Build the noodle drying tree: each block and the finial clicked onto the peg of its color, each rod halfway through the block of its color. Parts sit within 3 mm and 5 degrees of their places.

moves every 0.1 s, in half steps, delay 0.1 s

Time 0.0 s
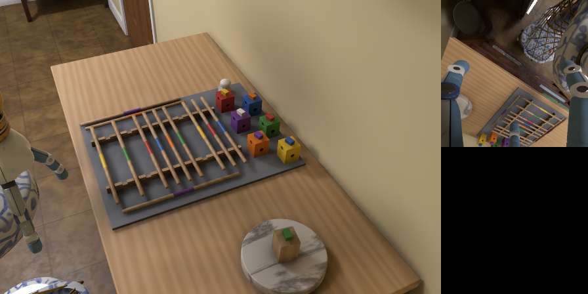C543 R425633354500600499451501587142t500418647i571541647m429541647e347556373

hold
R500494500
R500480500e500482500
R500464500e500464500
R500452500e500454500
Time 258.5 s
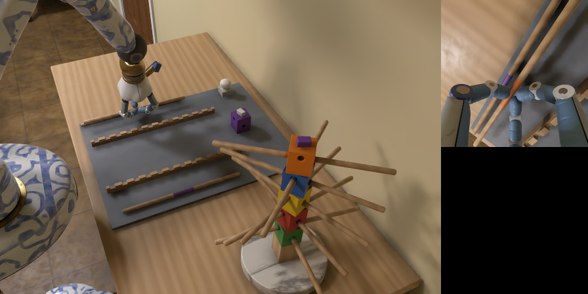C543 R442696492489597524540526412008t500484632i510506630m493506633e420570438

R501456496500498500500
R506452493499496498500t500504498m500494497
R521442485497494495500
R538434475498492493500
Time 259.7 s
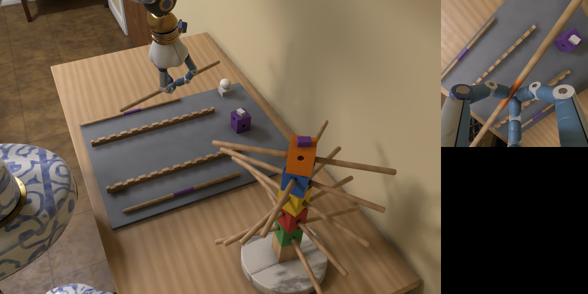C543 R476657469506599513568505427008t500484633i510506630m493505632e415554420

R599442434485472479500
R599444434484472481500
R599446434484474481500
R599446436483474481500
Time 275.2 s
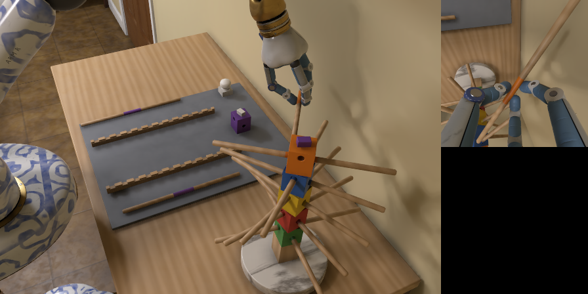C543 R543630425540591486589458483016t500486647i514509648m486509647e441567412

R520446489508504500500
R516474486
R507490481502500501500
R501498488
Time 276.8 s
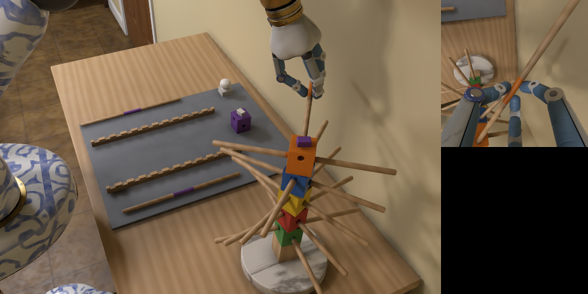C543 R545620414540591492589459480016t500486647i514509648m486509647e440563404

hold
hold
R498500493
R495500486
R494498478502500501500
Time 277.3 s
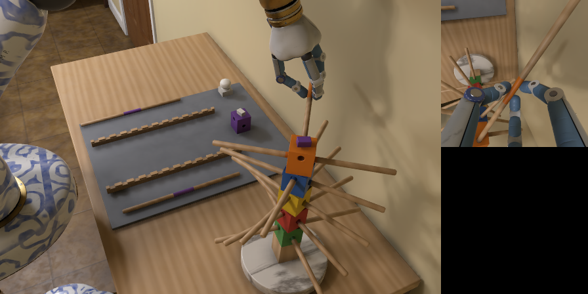C543 R545620413540591492589459480016t500486647i514509648m486509647e440562403

R493496471
R490496460502500499500
R489498451
R486498446
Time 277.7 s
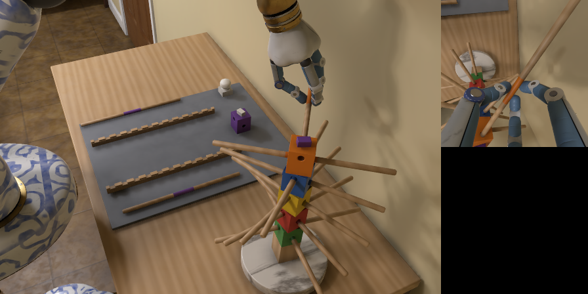C543 R544620407540591493589459479016t500486647i514509648m486509647e438559400

R486500444
R489500451
R490500460
R494500478
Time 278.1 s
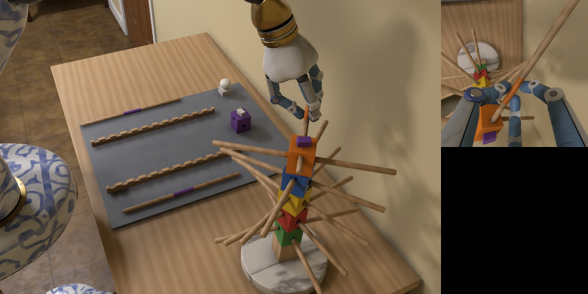C543 R541620396541591493589459479016t500486647i514509648m486509647e434556395

R498500491
hold
hold
Rm500499500
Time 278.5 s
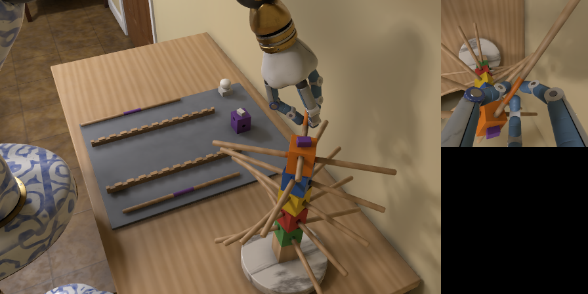C543 R540620393540591493589459479016t500486647i514509648m486509647e434555394

Rt500501500i500499500
Rt500499500i501500500m499500500
R501500504t500498500i501501500m499501500
R506500524500502500500t500498500i502501500m498501500
R512502547498502501500t500497500i503502500m497502500
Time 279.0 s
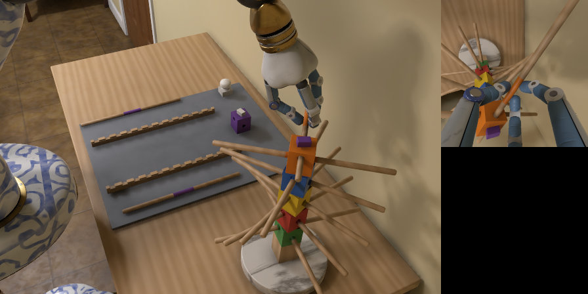C543 R540620394540591493589459479017t500484648i514510648m486509647e434555394

R518504571496502501500t500496500i503502500m496502500
R520504584i502500500m498500500
R518502571498502499500t500499499i500499499m500499499
R511502549
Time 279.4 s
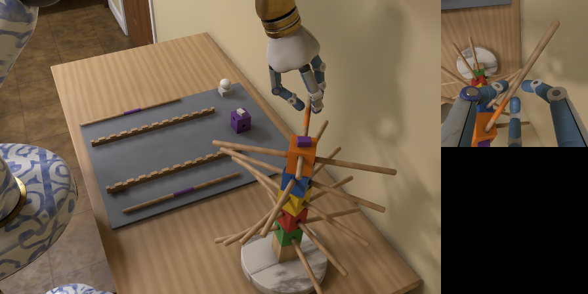C543 R544620407540591491589459479024t500480648i517511648m482511647e438560401

R506502524
R502500509500500500500
hold
hold
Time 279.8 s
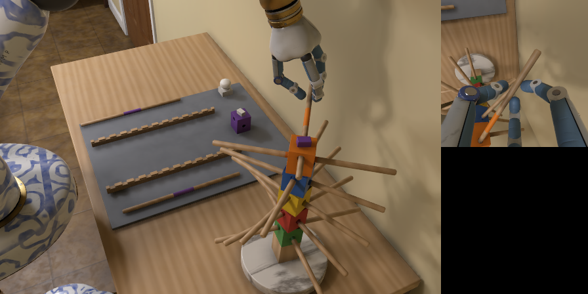C543 R545621413539591490589459478022t500481647i516510647m483510646e440563404

hold
hold
Rt500503501i497498500m502498500
hold
Rt500503501m502498500
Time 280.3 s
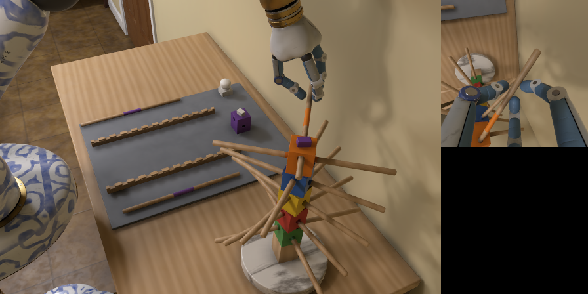C543 R545621413539591490589459478020t500482647i515509647m484509646e440563404

Rt500505499m502499500
Rt500505499m502499500
Rt500506498m503499500
Rt500506498i499498499m502498500
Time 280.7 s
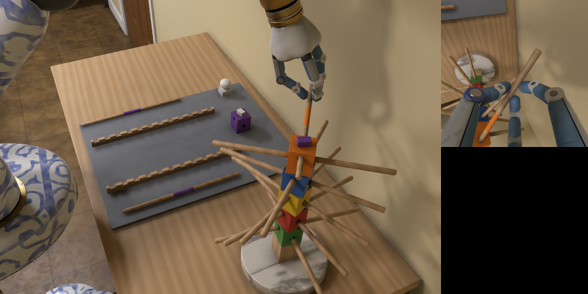C543 R545621413539591490589459478016t500485647i514509647m485509647e440563404

Rt500507498m502497500
Ri499496499m502496499
Rt500507497i499495499m502494498
Rt500507497i499494499m502493498
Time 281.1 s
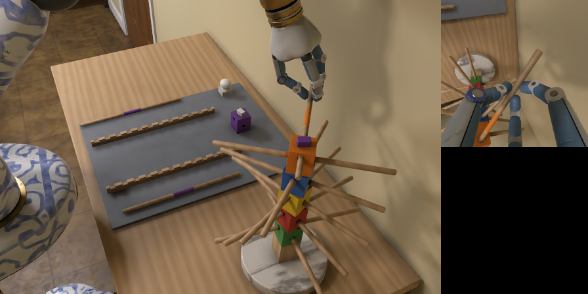C543 R545621413539591490589459478014t500487648i514509647m486509648e440563404

hold
Rt500501499i500499500m500499499
R500494500
R499490498500498500500
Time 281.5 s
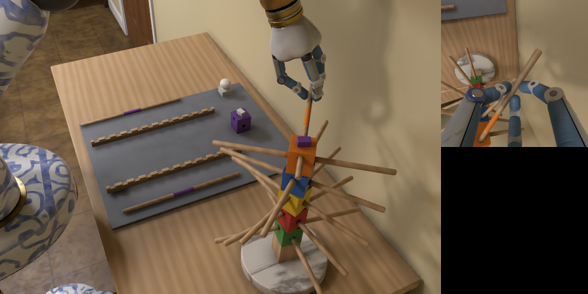C543 R545621413539591490589459478014t500486648i514508647m486509647e440563404

R498492491m501500500
R496498484
R493500473i500499500
R490500462
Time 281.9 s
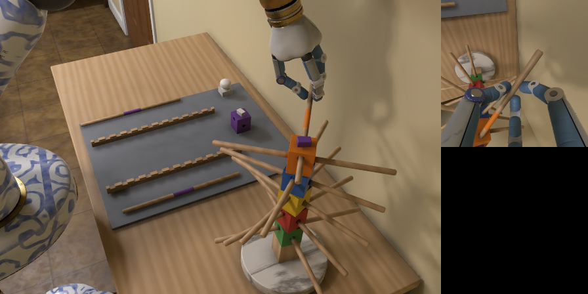C543 R545620412540591490589459479015t500486648i514509647m486509647e440562403

R488498453
R487500449
R487500449
R487500449
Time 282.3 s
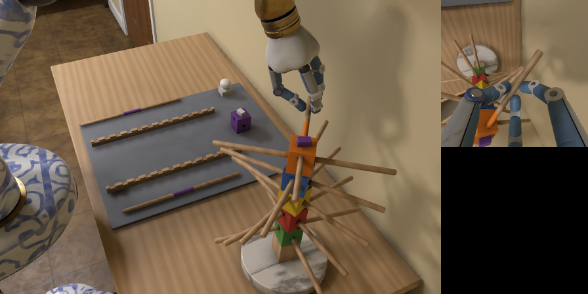C543 R543620403540591490589459479015t500486648i514509647m487510647e437559399

R491498456
R493500467
R497500482
hold
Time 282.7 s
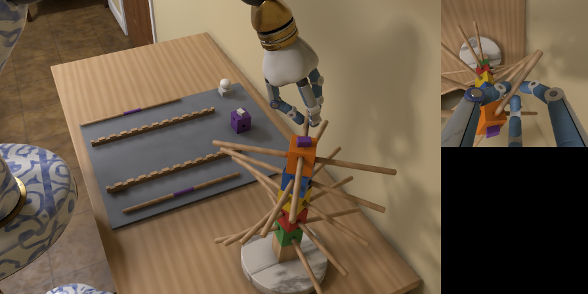C543 R540620393540591490589459479015t500486648i514509647m487510647e434556395

hold
hold
Rt500501500i500499500
Rt500501500i500500501
Rt500499500i501501500m499501500
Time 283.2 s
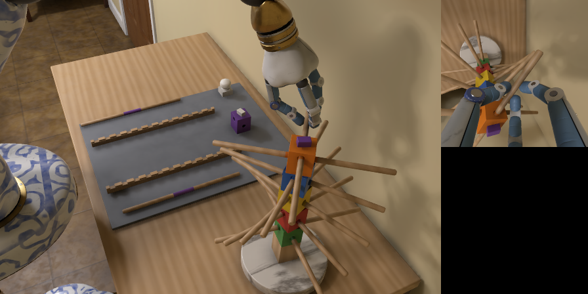C543 R540620393539591490589459479015t500486648i514509647m487510647e434556395

Rt500498500i502501500m498501500
Rt500497499i503501499m497502500
Rt500497500i503501500m497502500
Rt500496500m498500500
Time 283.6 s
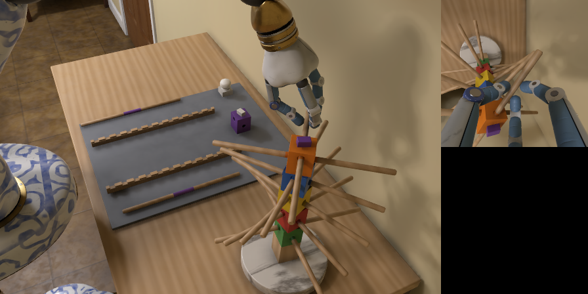C543 R540620393539591490589459479019t500484648i515510647m485510647e434556395

R498496501t500498500i501500500
R491482502t500499499i500499499
R480470505m500499499
R462474516501496502500
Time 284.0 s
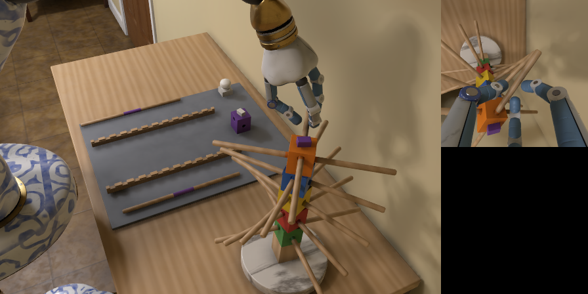C543 R540618393540591490589459479023t500481647i517511647m483511647e434555395

R449492536503492505500
R449518565504488509500
R456540592507484512500
R469556605508478515500
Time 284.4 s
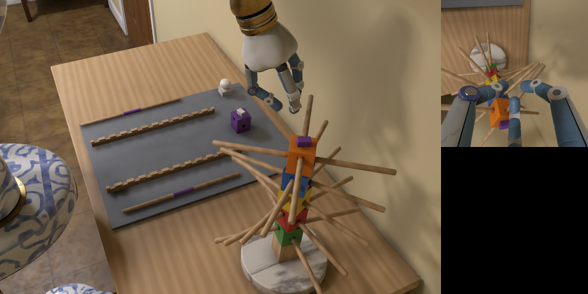C543 R531617400537593494591462483022t500481647i516510646m484510646e427551395

R478560608510476515500
R485564606512474516500
R488566604515472514500
R491568606517470513500
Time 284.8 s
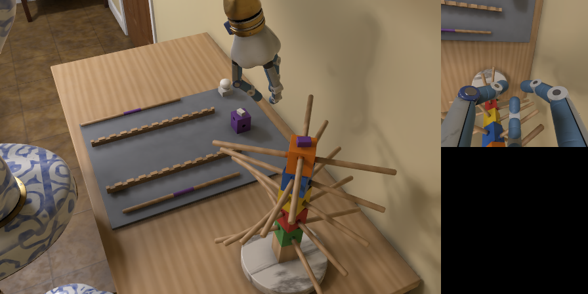C543 R526627420529596503596471494022t500481647i516510646m484510646e430554400

R494568604517470513500
R496570605518470511500
R498572603520470510500
R499574601521470508500
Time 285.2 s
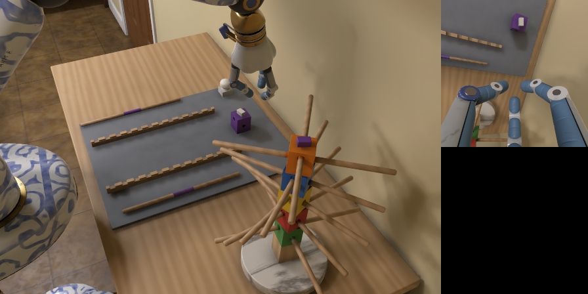C543 R523644446515597520597481514022t500481647i516510646m484510646e440563404

R499578599521472508500
R500580598519476505500
R502582592517478505500
R503580578516482502500
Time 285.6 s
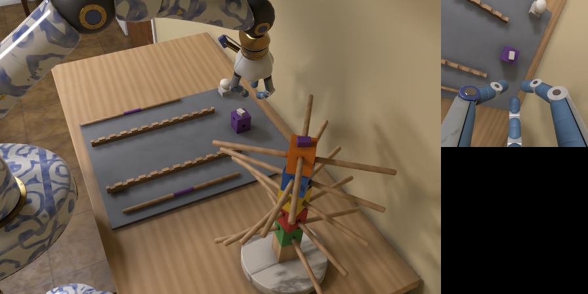C543 R523660467504594535594484531022t500481647i516510646m484510646e451577409

R504574559512486501500
R502558536508492500500
R502540517504496499500
R501518504
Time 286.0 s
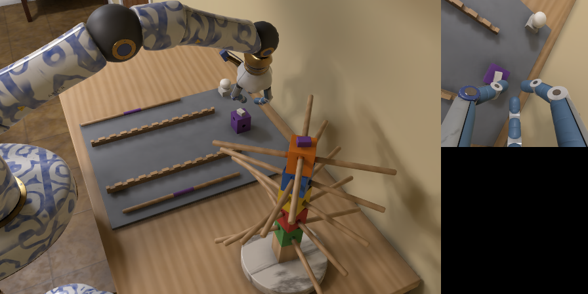C543 R523675481498591542590484540022t500481647i516510646m484510646e458592414

R500504500502500499500
hold
hold
Rt500496499i497498500m503498500
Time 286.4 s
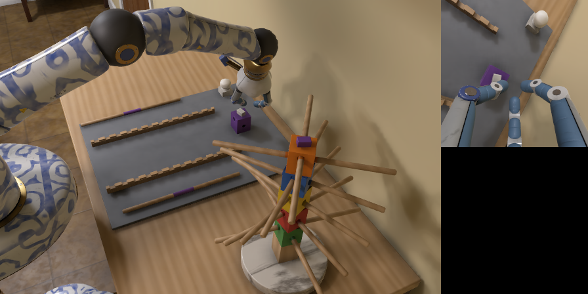C543 R523677481498590544590482540022t500481647i516510646m484510646e458593414

Rt500493501
Rt500491502
R500500500t500490502i497498500m503498500
Rt500491501i497498500m503498500
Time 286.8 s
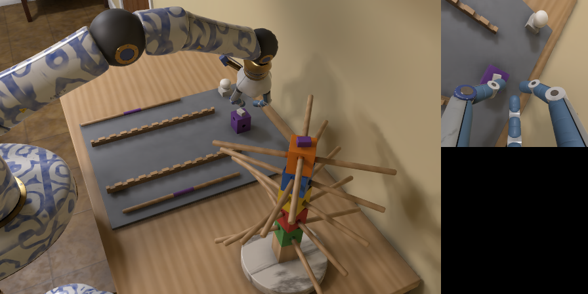C543 R523677481498590544590482540022t500475647i514508646m486508646e458593414

Rt500492500i497498500m503498500
Rt500492500i497498500m503498500
Rt500492500i497498500m503498500
Rt500491500
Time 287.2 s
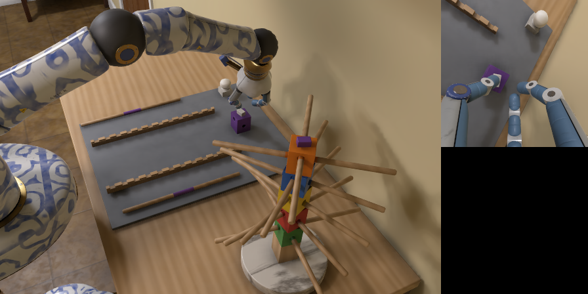C543 R523677481498590544590482540025t500464648i511506646m489506646e458593414

Rt500491500
Rt500492500
Rt500492499
R500502500t500492499
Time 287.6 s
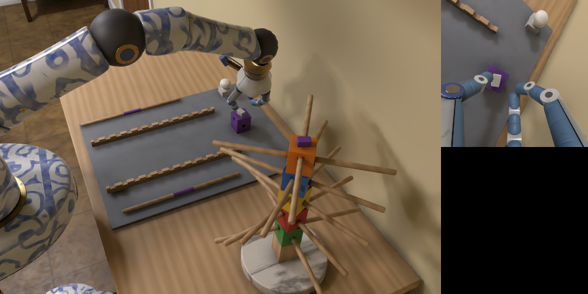C543 R523677481498590544590482540028t500454648i509505646m491505646e458593414

R499518498t500493499
R499534498t500493499
R499546498
R498548499500502500500
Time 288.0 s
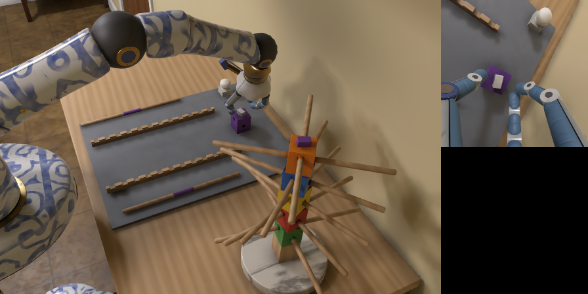C543 R522681481498590544590483540034t500445647i509505646m491505646e459595414

R498542499
R500530500
hold
R500504500
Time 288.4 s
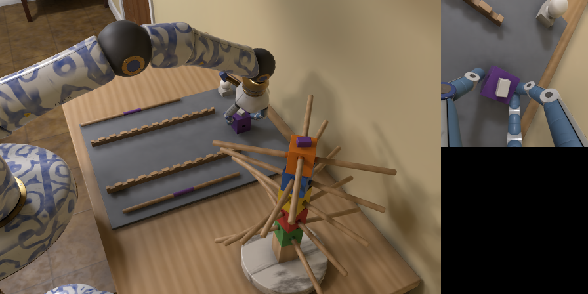C543 R522689481498590544590483539036t500442647i509505646m491505646e460599415

hold
hold
Rt500512500i498499500m502499500
Rt500510500
Rt500503502
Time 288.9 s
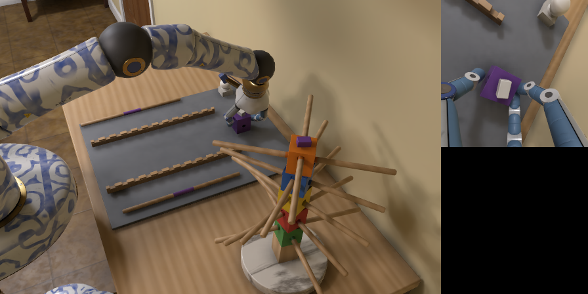C543 R522690481498590544590483539034t500444647i508505646m491505646e460600415

Rt500504502i498498500
Ri498497499m502498500
Ri497496499m502497500
Ri497494498m503497499
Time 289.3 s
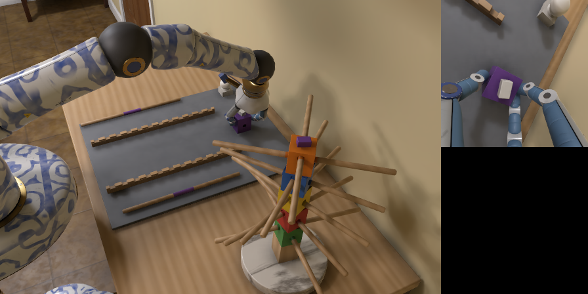C543 R522690481498590544590483539030t500449649i507505647m492505647e460600415

Ri496493497m503496498
Ri497493497
hold
hold
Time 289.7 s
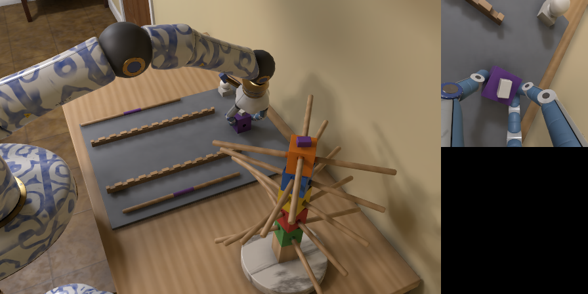C543 R522690481498590544590483539029t500448649i507504647m493503647e460600415

R500484500
R501466498
R498448491498504501500
R493440481495510503500
